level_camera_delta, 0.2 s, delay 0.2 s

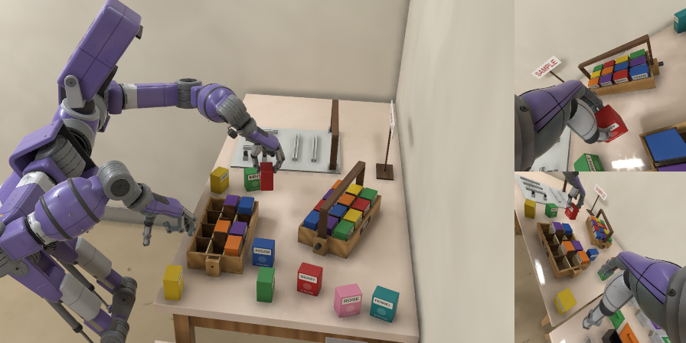R -216 842 1062, -1 100 0, 91 1 42, 92, tips 16 -6 124, 24 100 125, 7 101 126, -10 40 66. L 30 909 1481, 1 100 0, -100 1 -3, 34, tips 15 -21 124, 23 -70 126, 6 -70 125, -10 -41 57. Base. Camera 1064, 0 53 85, 100 0 0

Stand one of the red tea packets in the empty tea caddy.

R500500500500500500501t500500500i500500500m500500500r500500499 L453481411500513500485t501480496i499510498m500510497r500498498 B500500500
